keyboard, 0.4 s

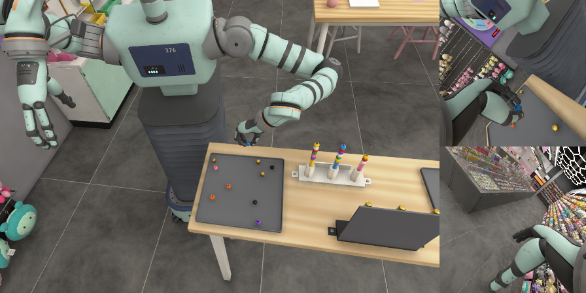R -323 341 348, 0 100 0, -3 0 -100, 81, tips 13 -10 103, 18 89 104, 3 90 105. L 28 664 537, 0 100 0, 97 0 -23, 9, tips 12 -27 104, 20 -50 105, 5 -48 105. Base. Camera 1592, -7 78 62, 100 9 0

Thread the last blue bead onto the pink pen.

L> d36 r26 s8 q17 x2
